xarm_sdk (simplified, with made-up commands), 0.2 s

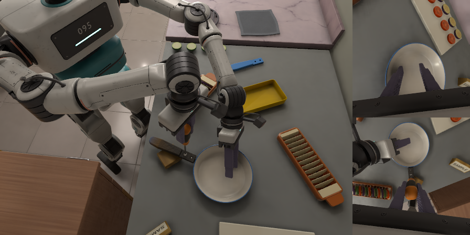R 568 -28 214, 0 0 -100, 3 -100 0, 28. L 716 39 34, 42 -40 -81, 15 -85 50, 48. Base. Camera 758 -242 798, -36 35 -86, 75 66 -4
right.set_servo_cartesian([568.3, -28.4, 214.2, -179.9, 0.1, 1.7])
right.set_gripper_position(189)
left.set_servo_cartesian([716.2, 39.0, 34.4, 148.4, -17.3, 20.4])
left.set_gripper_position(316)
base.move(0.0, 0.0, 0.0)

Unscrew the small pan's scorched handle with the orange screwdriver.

right.set_servo_cartesian([569.7, -28.3, 218.4, -179.9, 0.1, -18.4])
right.set_gripper_position(0)
left.set_servo_cartesian([714.3, 39.8, 24.6, 148.7, -16.6, 20.3])
left.set_gripper_position(321)
base.move(-0.2, -0.1, 0.0)
